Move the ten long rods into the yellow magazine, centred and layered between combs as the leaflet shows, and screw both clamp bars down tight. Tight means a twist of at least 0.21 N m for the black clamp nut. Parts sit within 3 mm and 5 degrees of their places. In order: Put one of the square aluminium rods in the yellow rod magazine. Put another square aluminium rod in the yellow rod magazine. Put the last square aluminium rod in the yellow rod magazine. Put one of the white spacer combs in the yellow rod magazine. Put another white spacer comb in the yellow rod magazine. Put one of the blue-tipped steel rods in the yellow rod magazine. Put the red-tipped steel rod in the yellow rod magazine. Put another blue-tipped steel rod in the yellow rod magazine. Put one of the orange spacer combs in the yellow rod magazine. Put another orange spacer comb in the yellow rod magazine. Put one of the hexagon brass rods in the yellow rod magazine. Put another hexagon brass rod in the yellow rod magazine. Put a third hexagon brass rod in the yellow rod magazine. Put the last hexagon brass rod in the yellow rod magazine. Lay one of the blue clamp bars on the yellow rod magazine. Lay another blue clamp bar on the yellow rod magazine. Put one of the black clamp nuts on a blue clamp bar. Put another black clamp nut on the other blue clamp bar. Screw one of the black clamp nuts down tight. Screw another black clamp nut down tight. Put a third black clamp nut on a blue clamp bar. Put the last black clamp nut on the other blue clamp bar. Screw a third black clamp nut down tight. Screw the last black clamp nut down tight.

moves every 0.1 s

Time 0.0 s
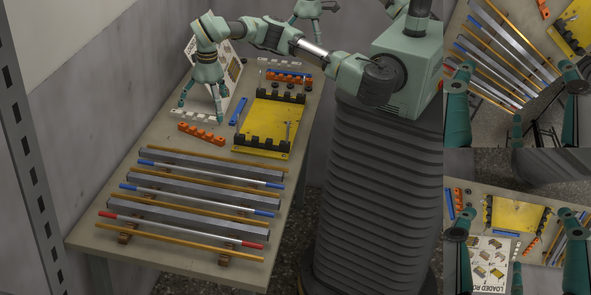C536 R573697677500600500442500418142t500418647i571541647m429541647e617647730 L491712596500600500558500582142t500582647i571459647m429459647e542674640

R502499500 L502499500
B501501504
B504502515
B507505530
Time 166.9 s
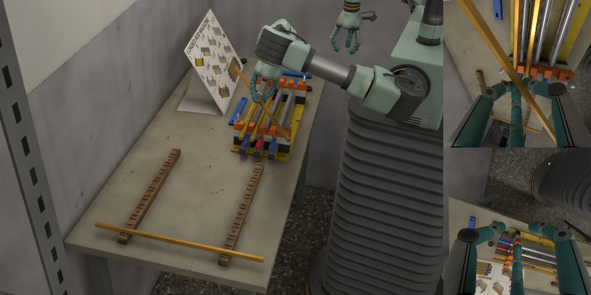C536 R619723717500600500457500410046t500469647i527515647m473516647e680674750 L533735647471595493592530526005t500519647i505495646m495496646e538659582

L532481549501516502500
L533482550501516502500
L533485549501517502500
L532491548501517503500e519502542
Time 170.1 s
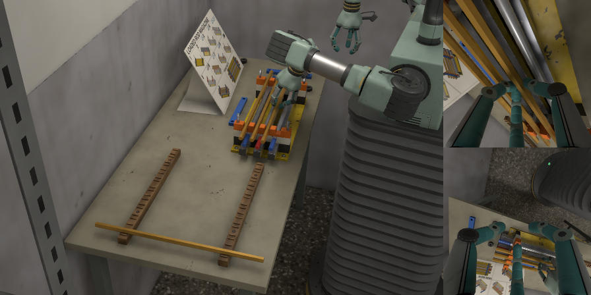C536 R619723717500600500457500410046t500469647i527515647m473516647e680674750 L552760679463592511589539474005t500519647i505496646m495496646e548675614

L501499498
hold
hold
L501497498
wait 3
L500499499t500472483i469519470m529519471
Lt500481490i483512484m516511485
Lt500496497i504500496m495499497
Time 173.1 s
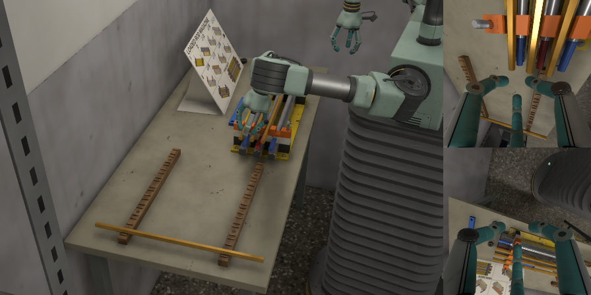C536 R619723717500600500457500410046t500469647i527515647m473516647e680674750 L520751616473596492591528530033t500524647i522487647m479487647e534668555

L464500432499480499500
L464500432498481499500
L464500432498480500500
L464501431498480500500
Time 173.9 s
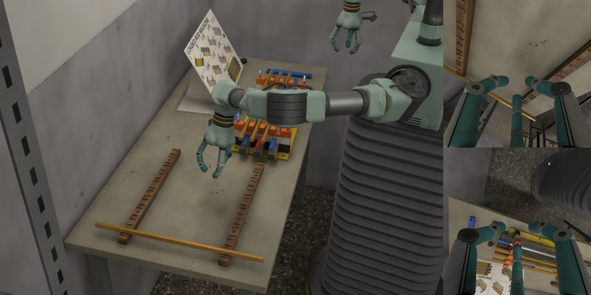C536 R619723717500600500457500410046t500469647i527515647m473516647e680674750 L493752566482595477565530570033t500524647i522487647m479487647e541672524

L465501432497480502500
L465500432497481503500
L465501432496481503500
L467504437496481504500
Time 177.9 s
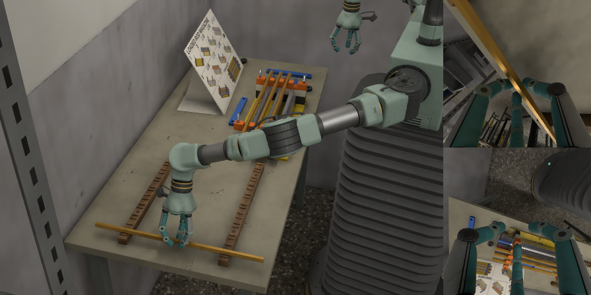C536 R618723717500600500457500410046t500469647i527515647m473516647e680674750 L469775518489592462527540588018t500519647i512491648m484491647e539693526

Li494505499
hold
Li494506499
Li497505498m502502499
Lt500488495i484512489m516509492
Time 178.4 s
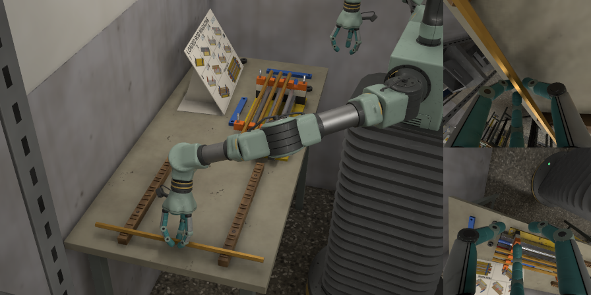C536 R618723717500600500457500410046t500469647i527515647m473516647e680674750 L469775518489592462527540588017t500519647i509492649m484491647e539693526

Lt500477488i472519476m528516481
Lt500470481i467523467m531519473
Li472522471m525518478
Lt500470481i472522472
Lt500471482i473522473m527518476
Li473523473
hold
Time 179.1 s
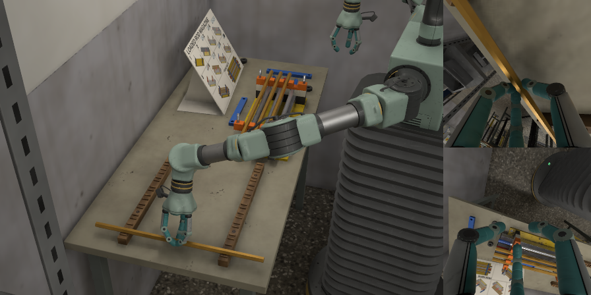C536 R618723717500600500457500410046t500469647i527515647m473516647e680674750 L469776518489592462527540588006t500517646i503493645m493493643e539693526

L502495501
L502484501501499500500
L503472503
L509461514501503500500i474523473
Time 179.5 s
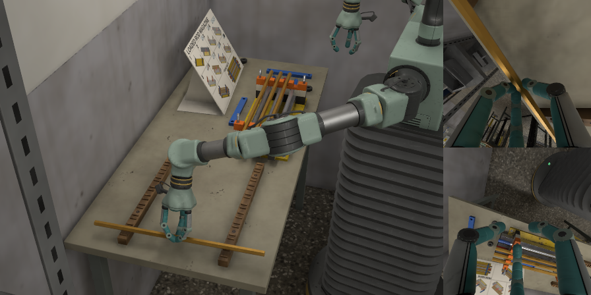C536 R618723717500600500457500410046t500469647i527515647m473516647e680674750 L469771519489592463526539588006t500517646i503494645m493494643e540691524

L518458528502507499500
L527464542502510498500
L531473550502512498500
L534481555502513498500t500470481i475523474
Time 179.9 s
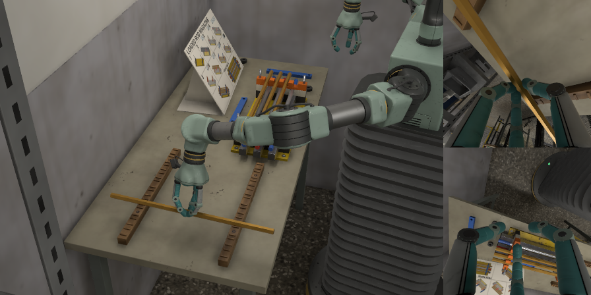C536 R619723717500600500457500410046t500469647i527515647m473516647e680674750 L478760534486593467539536585006t500518646i503494645m493494643e543681519

L533483555503513498500
L533483555503513498500
L533483555503513498500
L534483555502514498500i475524475
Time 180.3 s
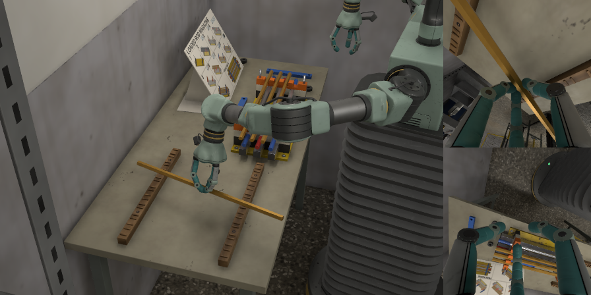C536 R618723717500600500457500410046t500469647i527515647m473516647e680674750 L490755554483594472553533578006t500517646i503494645m494494643e543676518

L534483555502514498500
L534482555502514498500
L534483555502513498500
L534483555502513499500t500471482i470521469
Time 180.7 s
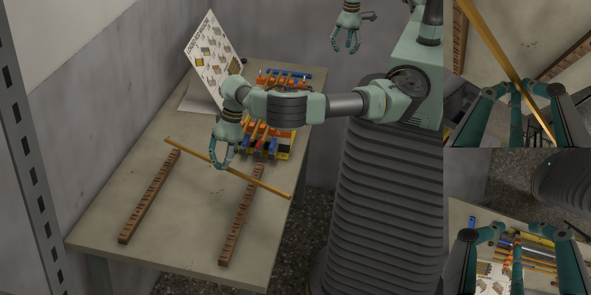C536 R618723717500600500457500410046t500469647i527515647m473516647e680674750 L502750574480595477567530568006t500518646i504494646m494494643e541672525

L533483554502513499500
L533483554502514499500
L533483554502514499500
L534484554501514500500
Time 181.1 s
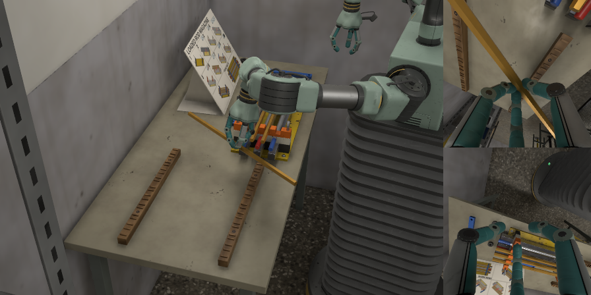C536 R618723717500600500457500410046t500469647i527515647m473516647e680674750 L514745595477596483578528556006t500518646i503494645m493494643e537668536

L534484553501514500500
L534484553501514500500
L533483553502514500500
L533483554502514500500
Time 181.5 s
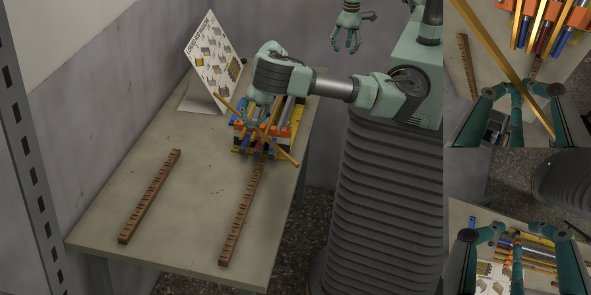C536 R618723717500600500457500410046t500469647i527515647m473516647e680674750 L526740615474596488587528541006t500517646i503494645m493494643e535664552

L533483553501513501500
L533484553501513501500
L533483553501514501500
L533484553501514501500
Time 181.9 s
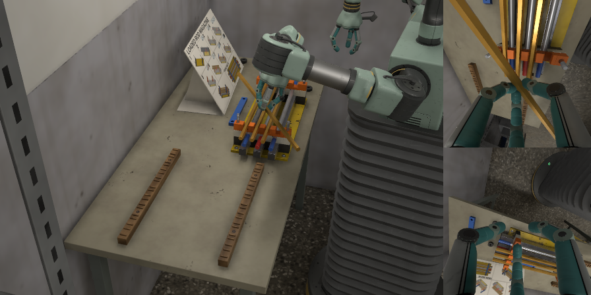C536 R619723717500600500457500410046t500469647i527515647m473516647e680674750 L538735635472596494592529525006t500518646i503494645m493494643e536660571

L533483552501514501500
L533484552501514502500
L533483552501514502500
L533485553500514502500
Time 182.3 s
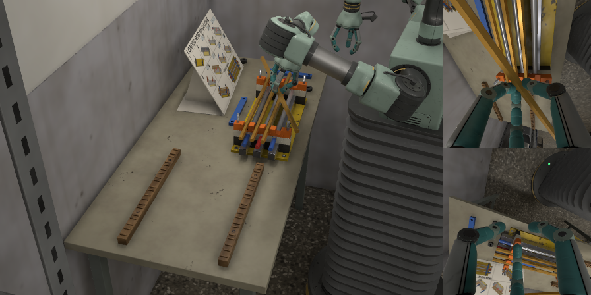C536 R619723717500600500457500410046t500469647i527515647m473516647e680674750 L550730655469595499595531509006t500518646i503494645m493494643e542656590

L533489552500514502500
L531503548500516503500
L527518542500518504500
L519536528500518504500
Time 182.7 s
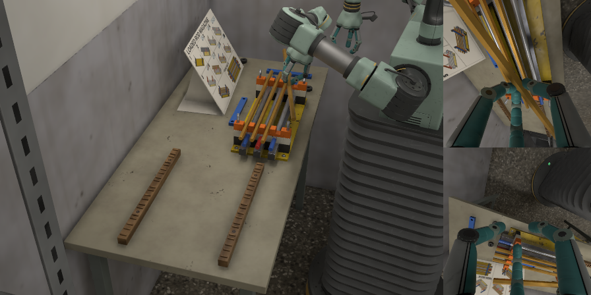C536 R619723717500600500457500410046t500469647i527515647m473516647e680674750 L561734673465594505593535489006t500518646i503494645m493494643e550656608

L511545515500516504500
L504544503500512503500e496533511
L502534498501508502500e495528506
L501521497501505501500e496518502
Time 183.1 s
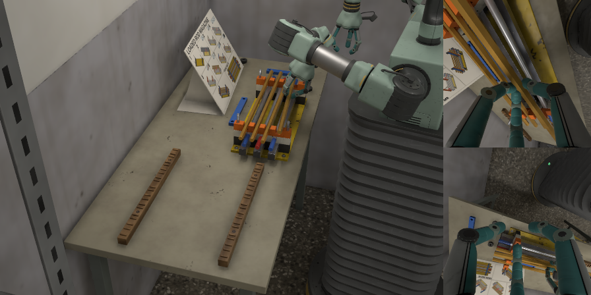C536 R618723717500600500457500410046t500469647i527515647m473516647e680674750 L562750676463592510589538476006t500518646i503494645m493494643e550667614

L501511498
hold
hold
L501497498
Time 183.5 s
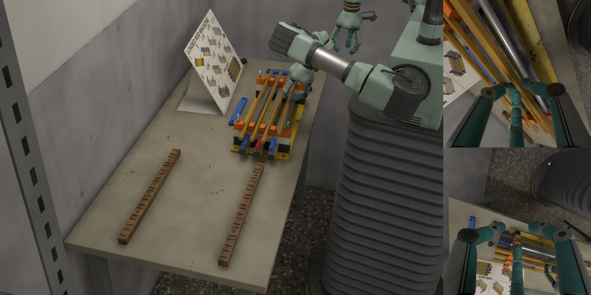C536 R619723717500600500457500410046t500469647i527515647m473516647e680674750 L562752676463592511589539474006t500518646i503494645m493494643e550669615

hold
hold
hold
hold
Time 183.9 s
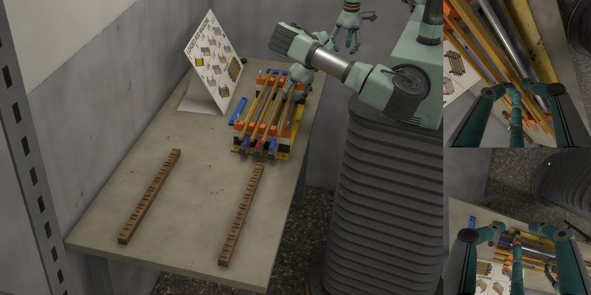C536 R618723717500600500457500410046t500469647i527515647m473516647e680674750 L562752676463592511589539475006t500518646i503494645m493494643e550669615

L500497497
hold
hold
L501496498
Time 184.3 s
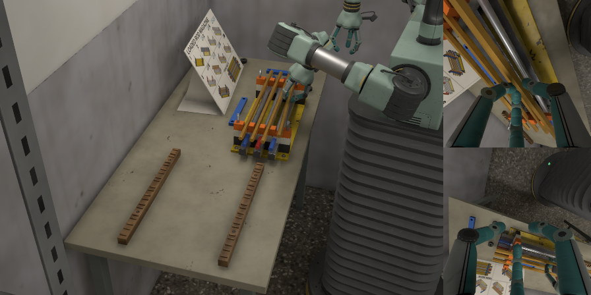C536 R619723717500600500457500410046t500469647i527515647m473516647e680674750 L562752676463592511589539475006t500518646i503494645m493494643e550669614

hold
hold
L501501498500503500500
L500505498500505500500
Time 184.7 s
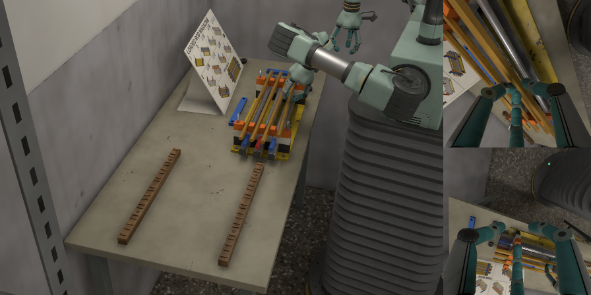C536 R619723717500600500457500410046t500469647i527515647m473516647e680674750 L562753676463592512588539473006t500518646i503494645m493495643e549669614

L499509498500505499500
L500509499
L501510499
L501510499501501500500
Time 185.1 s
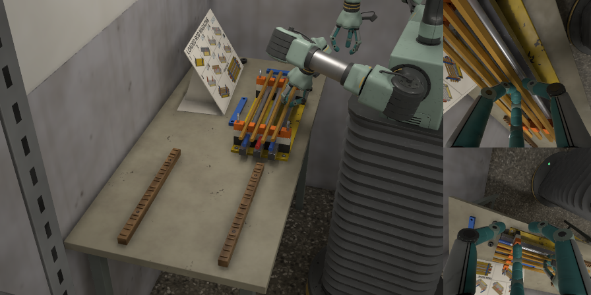C536 R618723717500600500457500410046t500469647i527515647m473516647e680674750 L561758676464593513587538470006t500518646i503494645m493494643e549673614

L501509499
L501506498
hold
hold
hold
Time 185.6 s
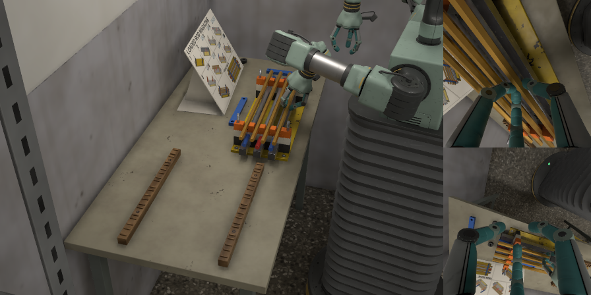C536 R619723717500600500457500410046t500469647i527515647m473516647e680674750 L561761676464592514587538469006t500518646i503494646m493494643e548675614

L501499498t500484492i483512487m515509490
Lt500501500i499500500m501500500
Lt500501500i501499500m499500500
Lt500502500i502499500m498499500
Lt500503499i503499499m497499499
Lt500507499i510496499m493497500
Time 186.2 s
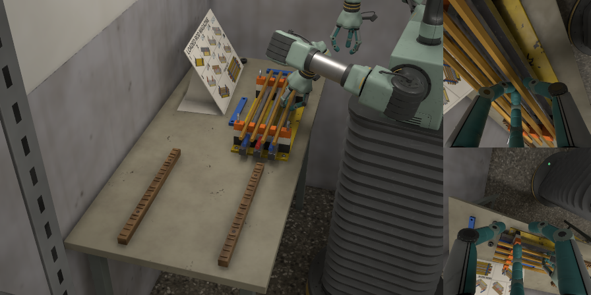C536 R619723717500600500457500410046t500469647i527515647m473516647e680674750 L561761676464592514587538469013t500521647i506491646m491492644e548675614

Lt500506500i516495500m490496502
L501499499t500501501i515496501m491497503
Lt500498500i508499501
Lt500497500i502500501
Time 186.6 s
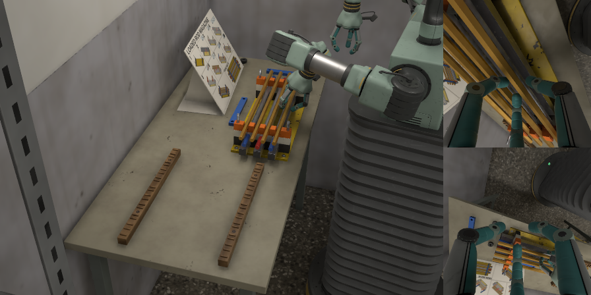C536 R619723717500600500457500410046t500469647i527515647m473516647e680674750 L562761676464592514587538469031t500525647i521487646m481489646e548675614

L502494498i499501500
L505487497i499501500
L506477496
L504469497
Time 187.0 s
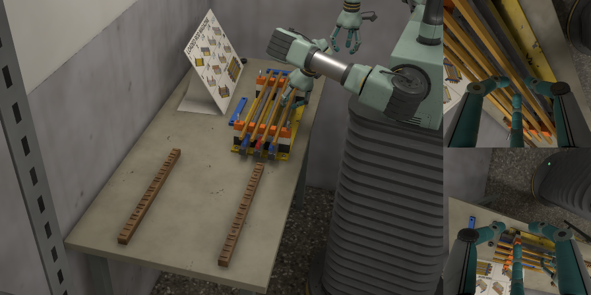C536 R619723717500600500457500410046t500469647i527515647m473516647e680674750 L563757675464592514587538469030t500523647i520488646m480489646e549672614

L500468498
L497473500
L496481500
L496488501
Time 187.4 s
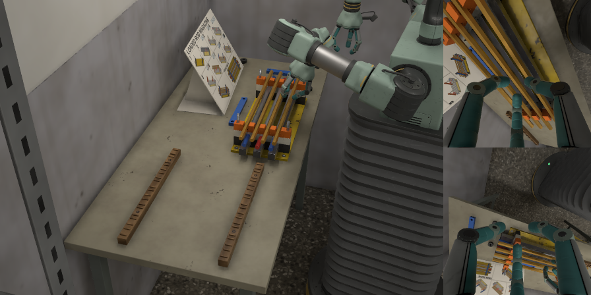C536 R619723717500600500457500410046t500469647i527515647m473516647e680674750 L562747675464592514587538469030t500523647i520488646m480489646e549665612

L498493500
hold
hold
hold
Lt500503501i503499501m497498501
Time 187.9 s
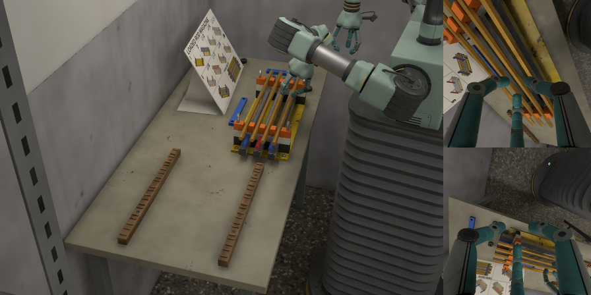C536 R619723717500600500457500410046t500469647i527515647m473516647e680674750 L562746676464592514587538469030t500523647i520488646m480488647e549664612

Lt500517505i515492505m485491505
Lt500538505i533481505m467481505
Lt500548500i542475500m457476500
Lt500539495i536479495m464479495
